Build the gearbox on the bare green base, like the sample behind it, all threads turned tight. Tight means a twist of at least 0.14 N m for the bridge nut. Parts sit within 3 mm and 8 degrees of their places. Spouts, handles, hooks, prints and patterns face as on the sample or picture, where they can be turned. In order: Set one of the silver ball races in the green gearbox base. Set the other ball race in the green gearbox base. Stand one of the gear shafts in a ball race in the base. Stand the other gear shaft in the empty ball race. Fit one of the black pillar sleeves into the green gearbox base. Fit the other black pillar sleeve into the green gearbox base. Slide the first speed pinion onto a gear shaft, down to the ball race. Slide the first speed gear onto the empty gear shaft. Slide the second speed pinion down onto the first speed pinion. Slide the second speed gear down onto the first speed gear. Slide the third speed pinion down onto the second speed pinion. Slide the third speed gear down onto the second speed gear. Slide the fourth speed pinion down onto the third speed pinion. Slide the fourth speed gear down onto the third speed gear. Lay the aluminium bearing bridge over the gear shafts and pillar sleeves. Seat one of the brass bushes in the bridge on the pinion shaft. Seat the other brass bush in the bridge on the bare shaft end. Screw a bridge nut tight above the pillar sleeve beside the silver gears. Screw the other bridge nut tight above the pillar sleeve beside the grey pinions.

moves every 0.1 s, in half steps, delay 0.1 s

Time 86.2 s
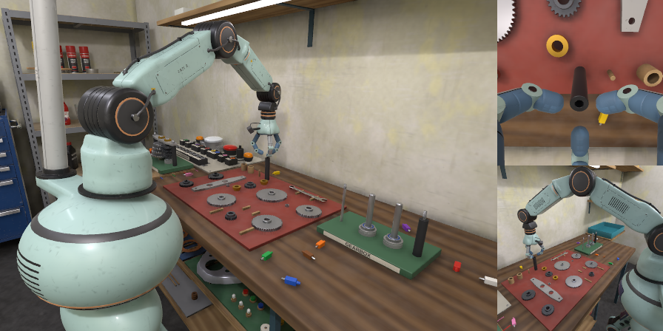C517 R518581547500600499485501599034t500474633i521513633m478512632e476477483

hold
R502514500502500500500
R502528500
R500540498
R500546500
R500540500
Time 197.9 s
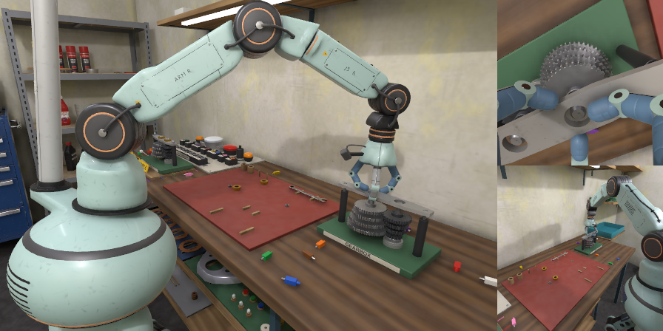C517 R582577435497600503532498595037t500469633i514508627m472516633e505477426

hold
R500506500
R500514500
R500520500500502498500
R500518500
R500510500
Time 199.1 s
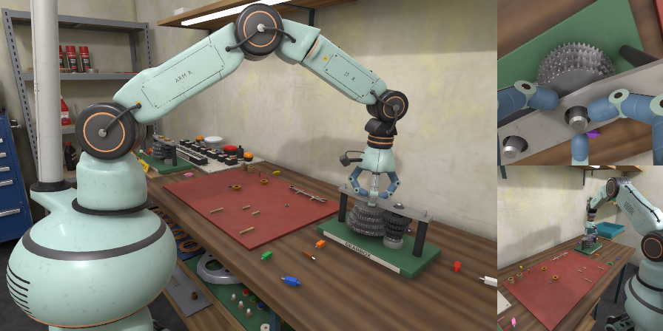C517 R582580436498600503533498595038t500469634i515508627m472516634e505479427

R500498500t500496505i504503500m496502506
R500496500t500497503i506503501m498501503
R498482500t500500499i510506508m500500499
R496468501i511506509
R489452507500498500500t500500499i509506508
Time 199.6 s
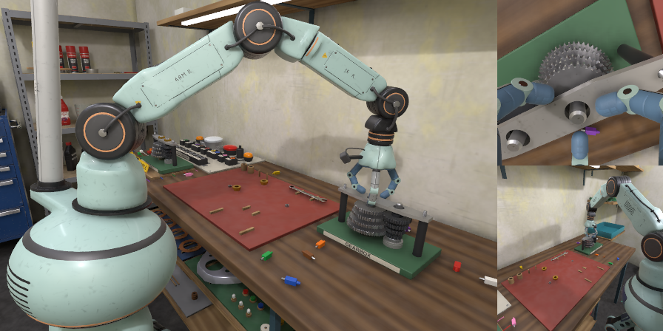C517 R582577436498600503532498595050t500465638i525514633m469518638e504477427

R479444517500496500500
R456458539500492500500t500499500i503502502
R434478559500490500500
R422492570500490500500
R420498570500490500500
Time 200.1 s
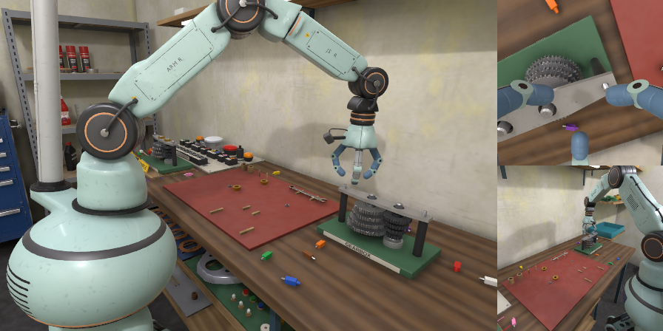C517 R568568448499600503526498597055t500464637i531518637m469518637e492464432

R420502570498490500500
R421506568498490500500
R422514570500490502500
R421522568500490502500
R425528567500490500500
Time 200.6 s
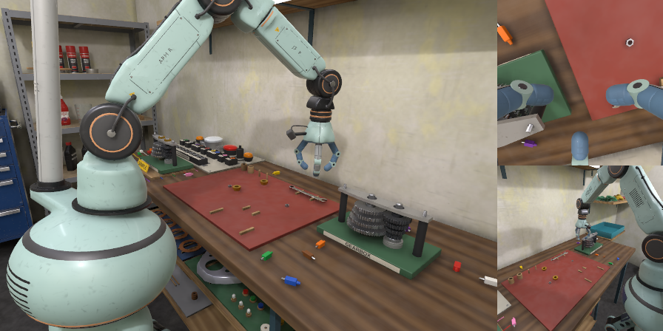C517 R546570466499600502516499599055t500464637i531518637m469518637e480457440

R425530567500490500500
R425532565500490500500
R425534565500490500500
R425534567500490500500
R425534567500490502500
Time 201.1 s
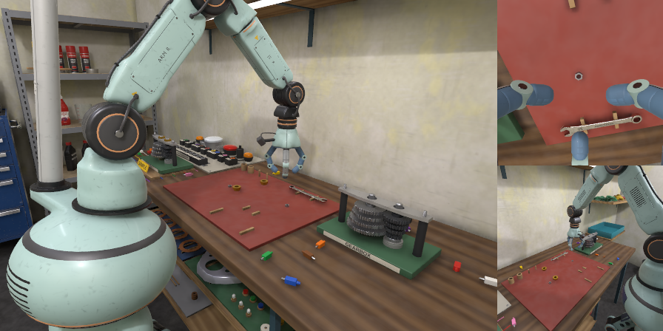C517 R523580486500600500506500600055t500464637i531518637m469518637e473456449

R425534567502490501500
R425534565502490500500
R425534565500490500500
R425532567500490500500
R427532566500490500500
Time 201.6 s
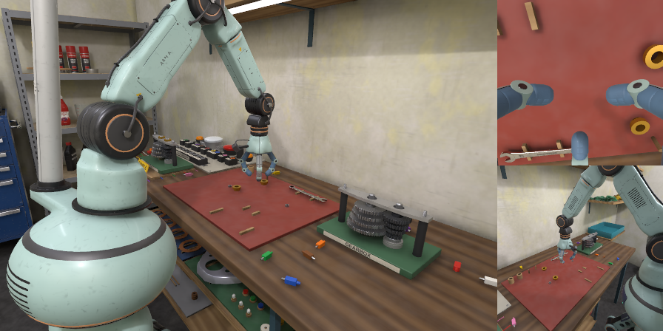C517 R502589505500600500496500600055t500464637i531518637m469518637e468459460

R430532562500490500500
R437532554500490500500
R450532543500490500500
R468530530500490502500
R483526516500490502500
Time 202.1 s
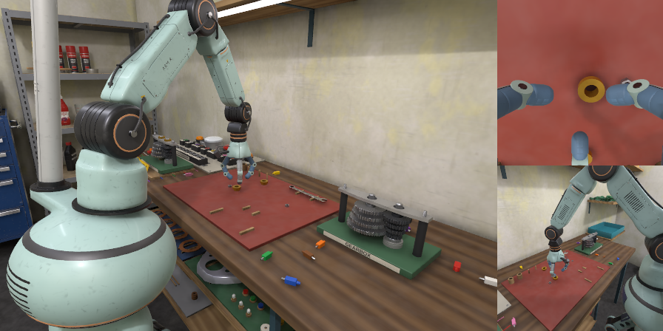C517 R489597516500600499488501599055t500464637i531518637m469518637e463465470

R493516506
R498504500502498500500
R500500500
hold
hold
hold
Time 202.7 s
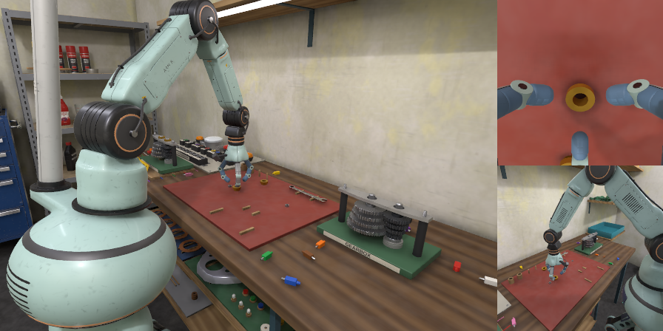C517 R488599517500600500485500599055t500464637i531518637m469518637e464466471

R500512500t500506495i496498495m505498495
R500526500
R500530500m504498496
R500526500t500499501i499499500m501499500
R500516500t500502500i495497499m505497499
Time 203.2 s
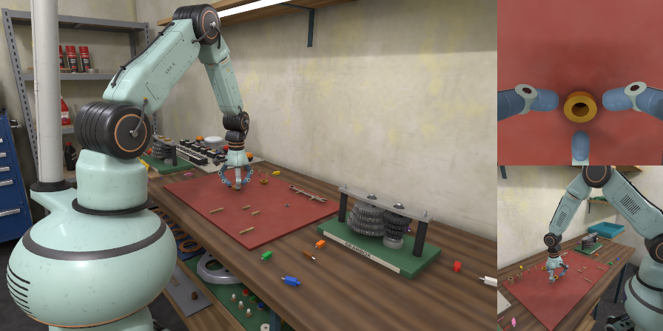C517 R488605517500600500485500599045t500470633i527516633m473516633e465469474

Rt500500501i498499500m501499500
Rt500503499i493496497m507496497
Rt500500499i502501500m498501500
Rt500507499i496498500m504498500
Ri497498501m503498501
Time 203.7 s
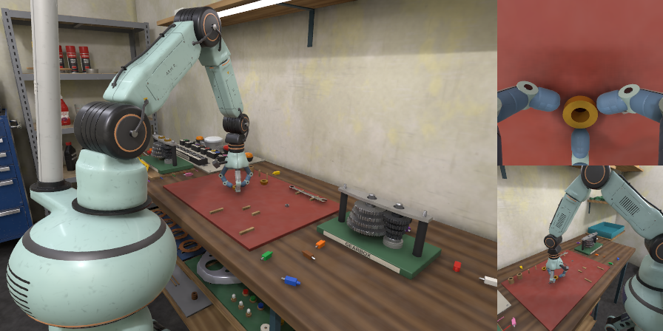C517 R488606517500600500485500599036t500474633i523513632m477513632e465470474

hold
Rt500503500i496498500m504498500
Rt500503500i496498500m504498500
Ri500500501m501499500
Rt500500499i498499499m502499499
Rt500503497i493496495m507496495
Rt500507495i488493491m512493492
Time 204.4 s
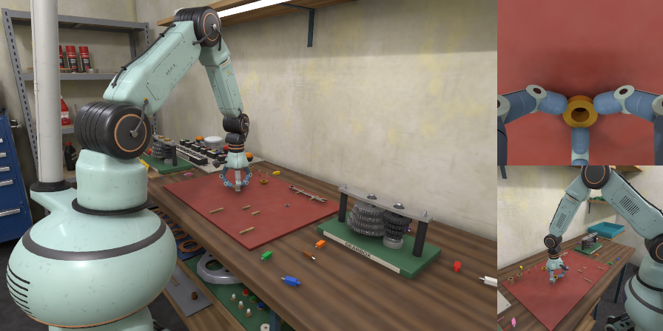C517 R488606517500600500485500599027t500478632i519511633m481511632e465470474

Rt500508495i487493492m512493492
Ri489494493
hold
Rt500507496
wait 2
R500484500
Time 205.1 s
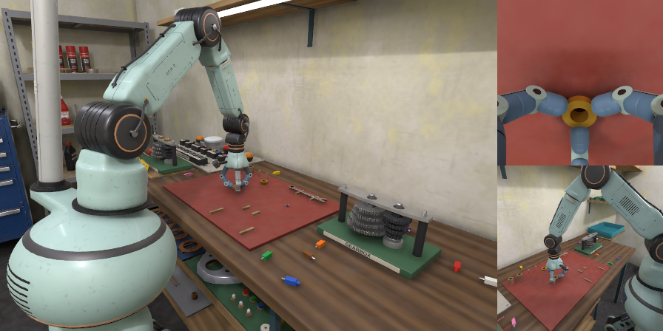C517 R488606517500600500485500599025t500478631i518510631m482510631e465470474

R503466497
R515452484
R532446470
R551450453
R566456439
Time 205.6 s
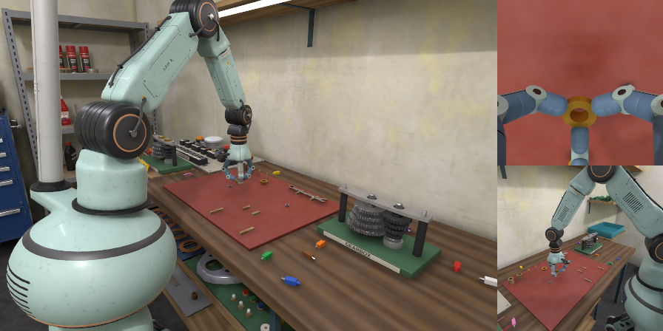C517 R495594511500600500485500599025t500478631i518510631m482510631e465462466

R573462434
R576464431
R576462431
R574462431
R574462431498500499500
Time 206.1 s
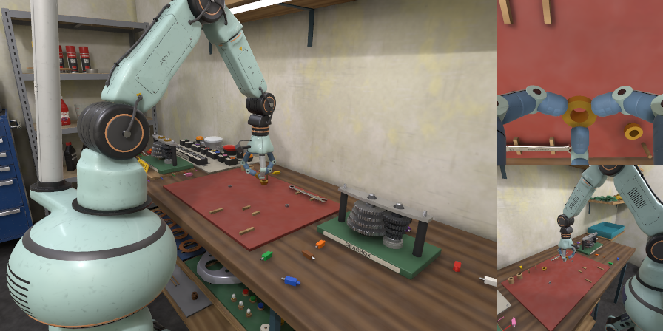C517 R516583492500600501485499599025t500478631i518510631m482510631e470456453

R574464431
R576464431
R574464431
R575464433
R575464433
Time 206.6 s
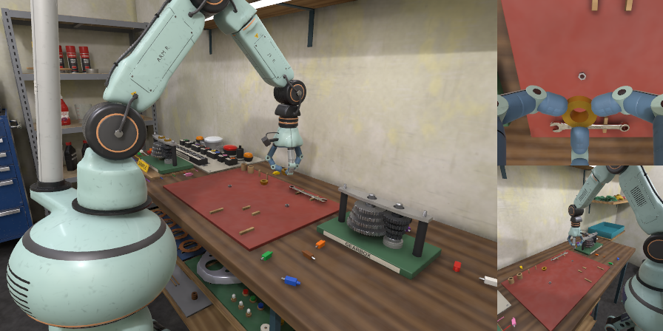C517 R537573473500600500485500599025t500478631i518510631m482510631e476455443

R574466431
R576470431
R578478430
R580488428
R580494428
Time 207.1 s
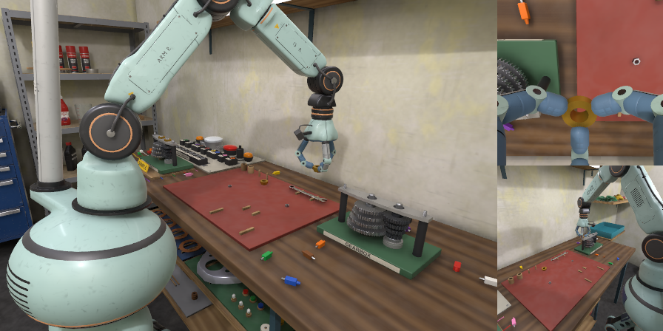C517 R556566456500600500485500599025t500478631i518510631m482510631e485459435

R580498428
R580500428
R580500428
R578500428
R576500431
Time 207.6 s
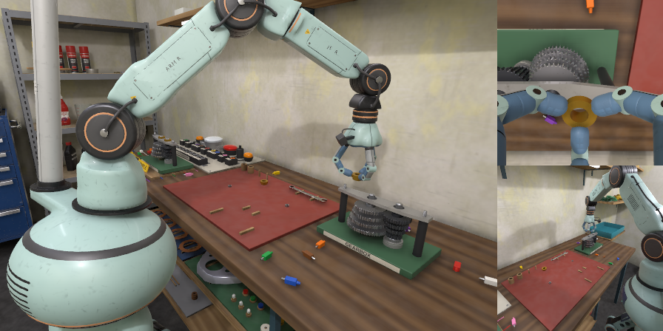C517 R578566436500600500485500599025t500478631i518510631m482510631e499470426

R568502439
R556504448
R541508464
R526510478
R514508489
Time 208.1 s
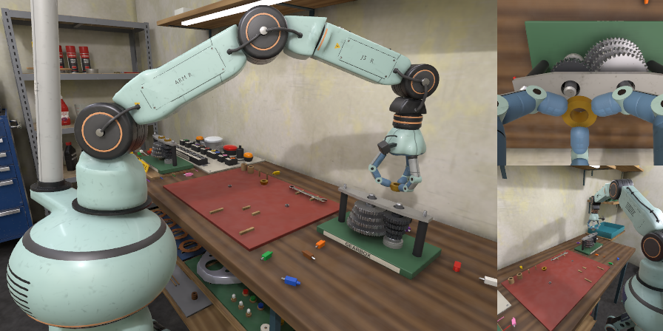C517 R593567422500600500485500599025t500478631i518510631m482510631e509483420

hold
hold
hold
R499512502501500494500
R499526502500500490500
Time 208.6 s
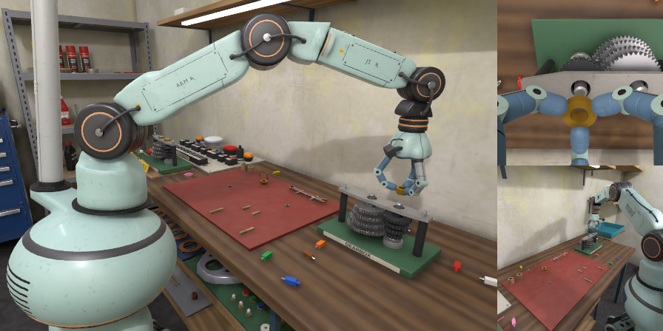C517 R594569421502600500485500599025t500478631i518510631m482510631e509483420

R499532502
R500534502
R502528500
R500520500
R500514500
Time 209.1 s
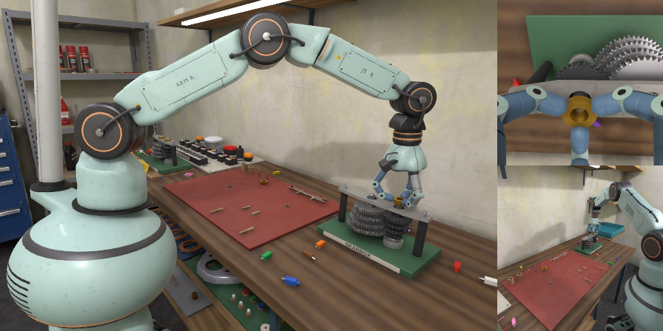C517 R594577421504600500485501599025t500478631i518510631m482510631e509484420

R500512500
R500510500
hold
R500506500
hold
R500504500
R500498500
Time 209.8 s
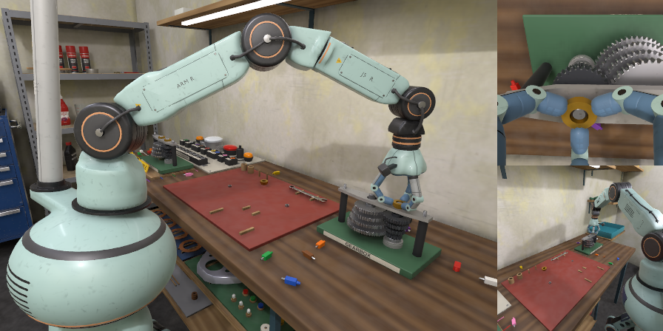C517 R594578421505600500485501599025t500478631i518510631m482510631e510484420

R500490500
R500490500
hold
R500500500
R500506500
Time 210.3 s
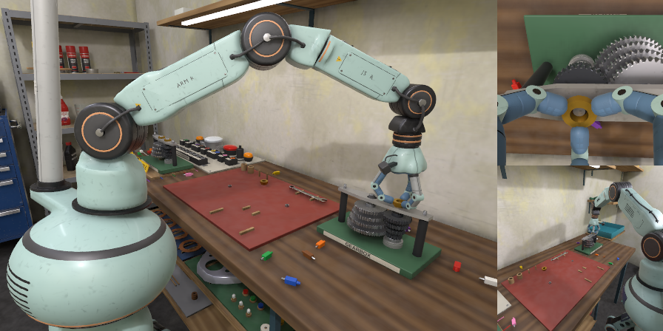C517 R594577421505600500485501599025t500478631i518510631m482510631e509484420

R500510500
R500508500i489493494m511494494
R500508500
hold
hold
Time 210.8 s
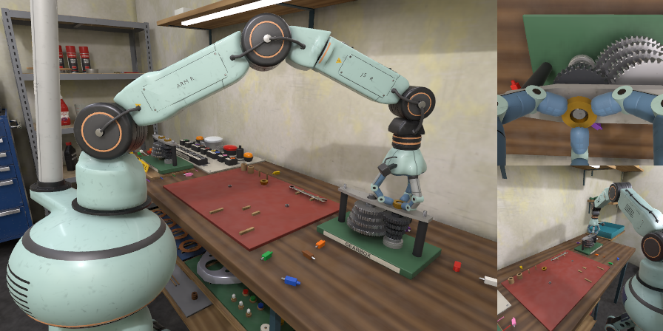C517 R594578421505600500485501599025t500478631i518510631m482510631e510484420

R500498500
R500490500
R500490500
R500494500
R500502500
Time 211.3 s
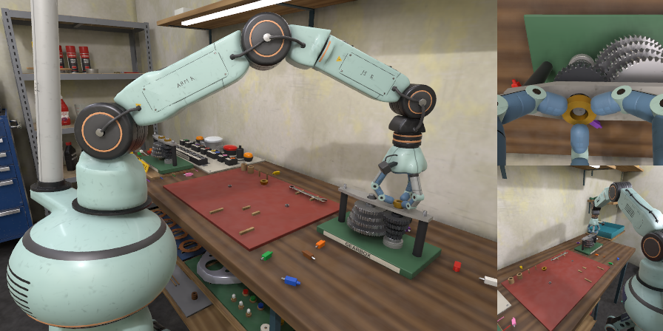C517 R594577421505600500485501599025t500478632i518509632m483510632e509484420

R500506500
R500510500
R500512500
hold
R500512500500500500500
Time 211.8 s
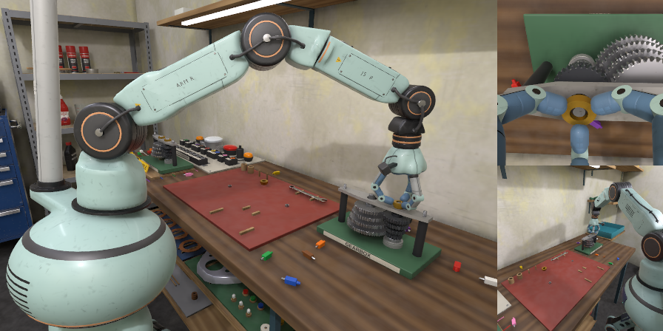C517 R594577421505600500485501599025t500478632i518509632m483509631e509484420

hold
R500510500
R500508500
R500502500503500497500
R500494500505500495500
R500492500504502493500
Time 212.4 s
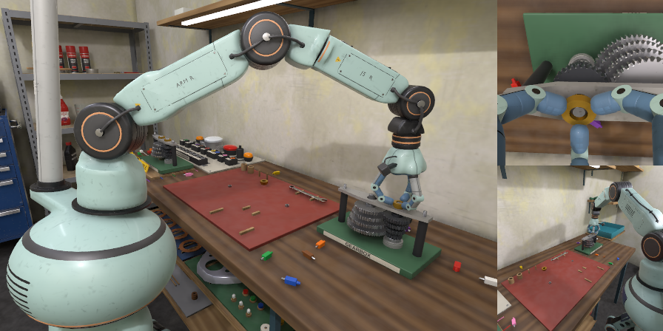C517 R594577421508600502485499599025t500478632i518509632m483509632e508482420

R500496498504500493500
R500502500
R500506500502500500500
R500510500
R500510500
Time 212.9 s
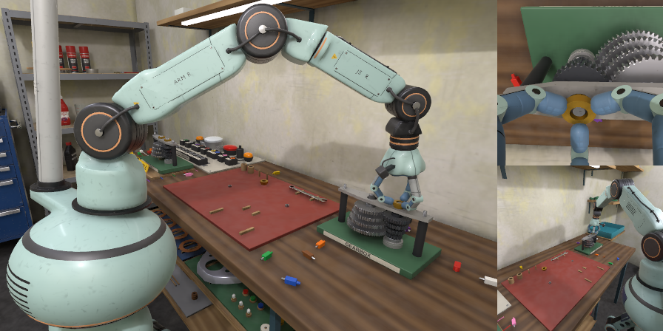C517 R595577421511599505485497599025t500478632i518509632m483509632e507480419

R500512500500500500500
hold
hold
R500500500
R500492500i488494492m509494494
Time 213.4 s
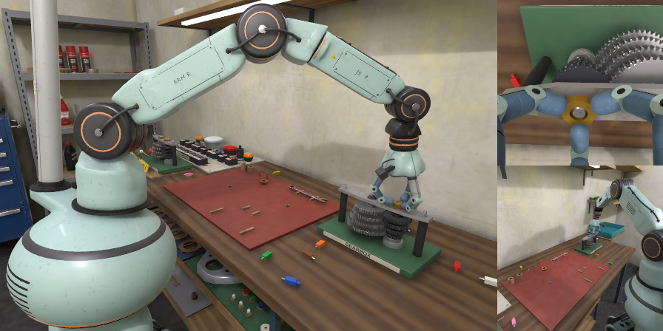C517 R594578421511599505485497599025t500478632i518509632m483509632e507480419

R500492502
hold
R500502502
R502508500
R500510500
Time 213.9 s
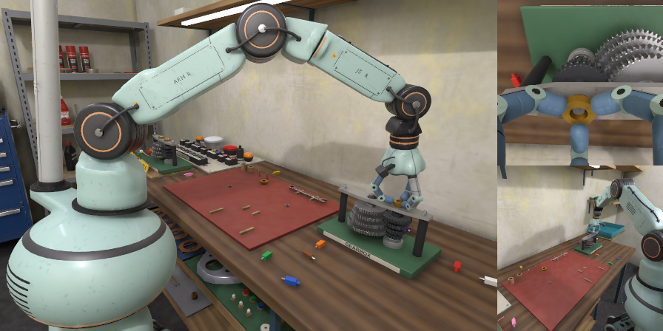C517 R595578422511599505485497599025t500478632i518509632m483509632e507480419

R500508500
R500510502
hold
hold
R500500500501500498500
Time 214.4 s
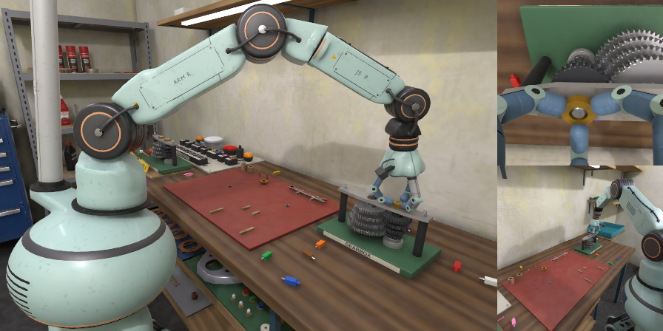C517 R594578422511599505485497599025t500477631i518509632m483509631e507480419

R500492500503500495500
R500492500505500495500
R500494500505500495500
R500500500503500495500
R500506502501500498500
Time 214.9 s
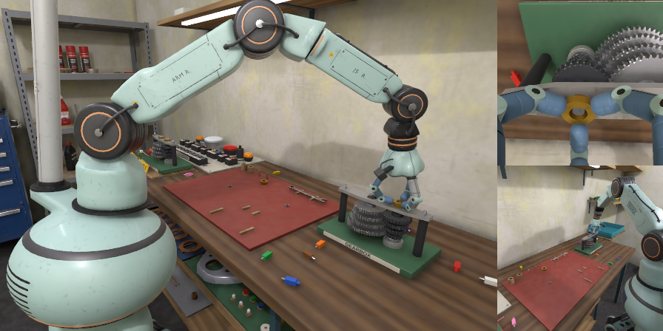C517 R594577422516598508485494599025t500478632i518509632m483509632e506477419

R500510502
R502510501
R502508500
hold
hold
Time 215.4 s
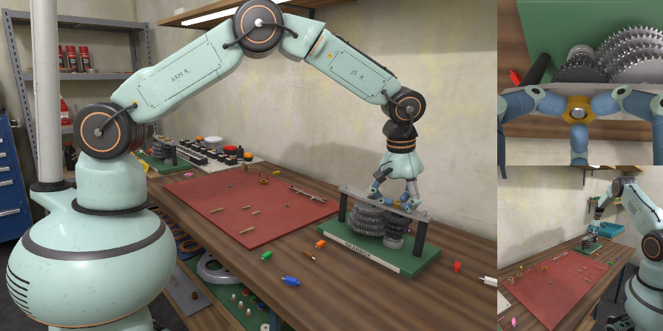C517 R594578422516598508485494599025t500478631i518509632m483509632e506478419

Rt500504498i494496496m505497497
R500502502t500500499i499500500m501500500
R500500502t500498500i502501500m498501500
R500498500500500502500t500496500i503502500m496502500
R500492500496500509500
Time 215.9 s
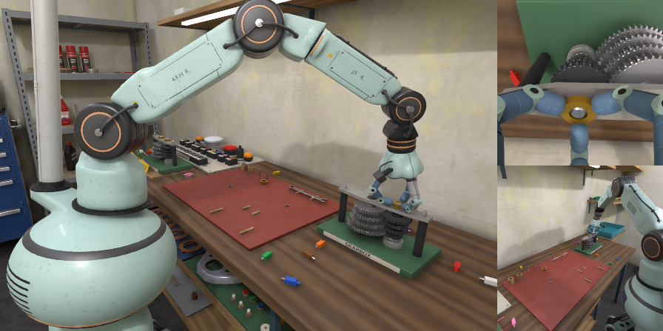C517 R595578422516598508485494599029t500475632i520510632m481510632e506478419

R500488498490500517500
R501488498489500521500t500500501i502502500m498502500
R501490498491500521500i501502501m498502501
R501494498493500512500
Ri501501501
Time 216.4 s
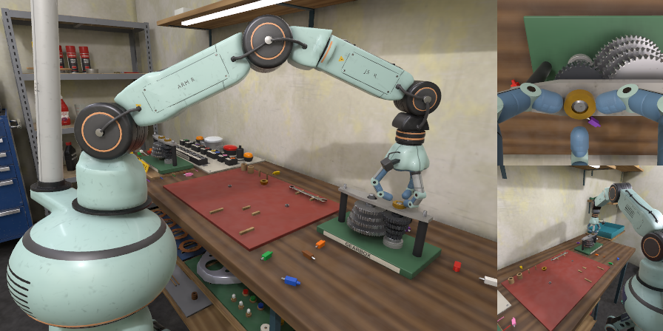C517 R594575421500600500485500599035t500474633i522512632m478512632e511486420

R498500500
hold
Rt500507500i495497500m505497500
Rt500504499i496498498m504498498
Rt500512494i484491490m516491490
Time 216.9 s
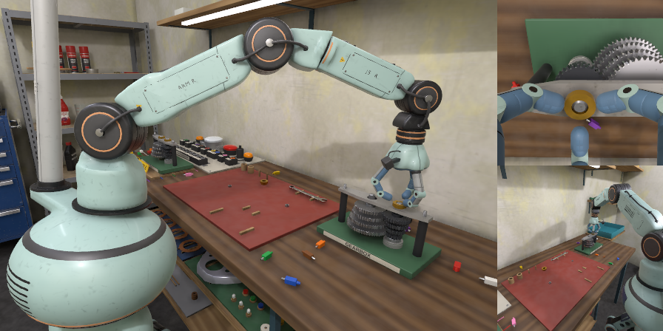C517 R594575421500600500485500599027t500479632i519511632m481511632e511486420

Rt500503500i496498500m504498500
Ri498499502
Rt500499503i501500505m499501505
Rt500502501i499499502m502499502
Rt500504501
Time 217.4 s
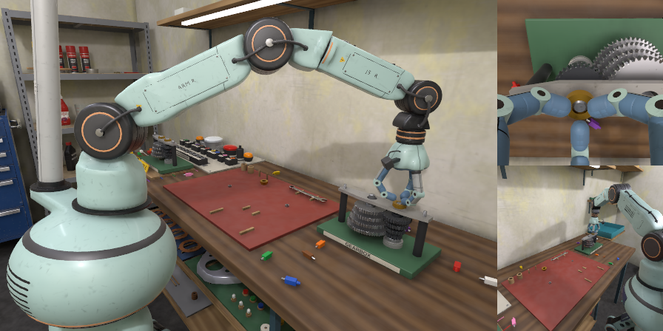C517 R594575421500600500485500599015t500483632i513507632m487508632e511486420

Rt500510494i487493491m512493491
Rt500502500i499500500m501500500
hold
hold
hold
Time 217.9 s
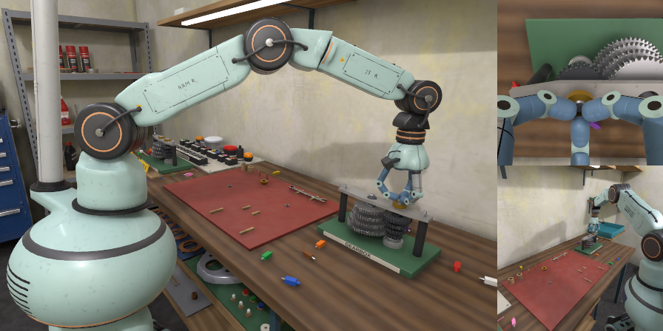C517 R594575421500600500485500599010t500486632i511506632m489507632e511486420

hold
hold
R500508500
R500518500
R500522500
R500524500
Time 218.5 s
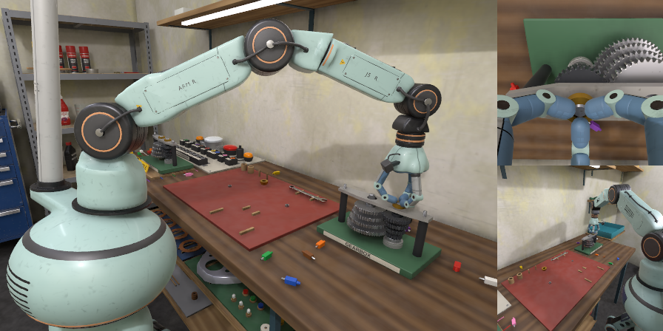C517 R594577421501600500485501599011t500486632i511507631m489507631e511487420

R500530500m499500501
R500534500t500499502i501500502m499500502
R500534500t500501500i498499499m502498499
R500534500t500506498i492495496m508495496
Rt500510494i486492490m514491490
Rt500515491i480489485m520488484
R500530500t500512493i484491488m516490488
R500516500t500504498i494496497m506496497
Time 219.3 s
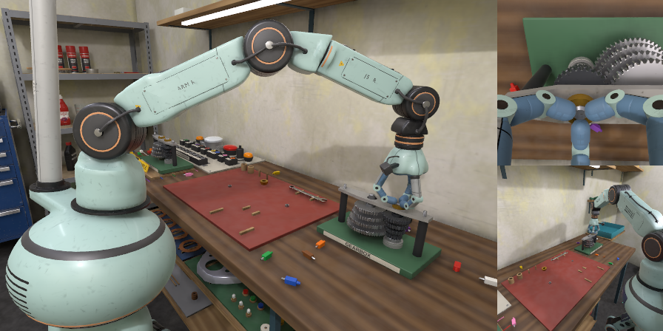C517 R594578421501600500485501599011t500487630i512507630m488507630e511487420

R500500500t500499500i501500500m499500500
R500484500t500496500i503502500m497502500
R497466503t500494500i505503500m495503500
R486454518t500485503i512507502m488507502
R474456537i511506502m489506502
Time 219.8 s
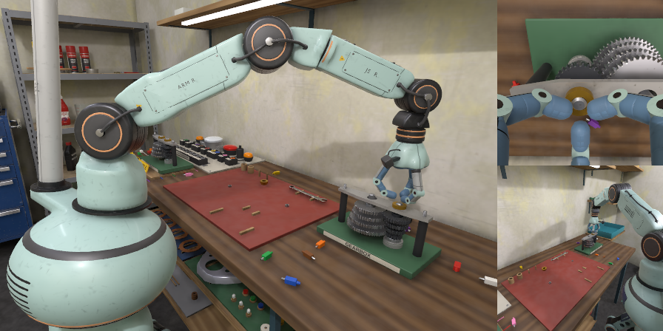C517 R592570424500600500485500599028t500477632i519511631m481511631e509484421

R459470561i509505502m491505502
R447488578
R438496587
R439498588t500499500
R439500588
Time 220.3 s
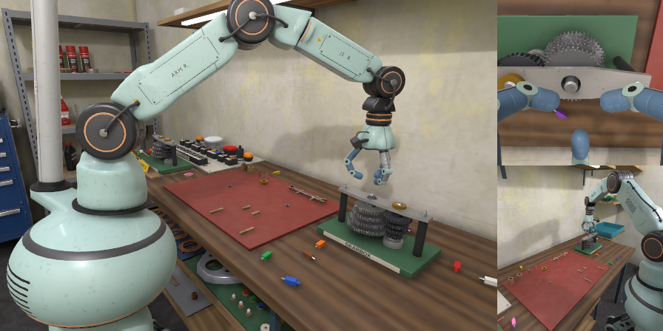C517 R579567443501600499485501599042t500470633i525514632m475515632e499471431

R438502587
R439502588
R439502588
R440508586
R442514584
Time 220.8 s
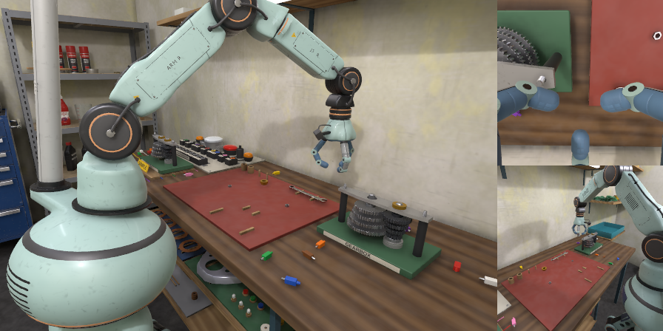C517 R562568467501600499485501599043t500470633i525514632m475515632e489464441

R442522584
R442528584
R442532584
R442532584
R442532584
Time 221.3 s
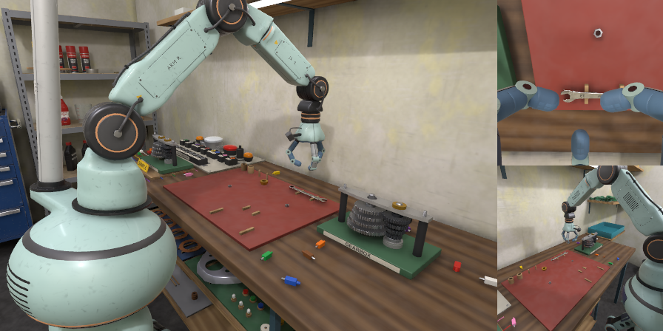C517 R545576490500600499485501599043t500470633i525515632m475515632e483465452

R444532583
R442532586
R442532584
R442532584
R444530583
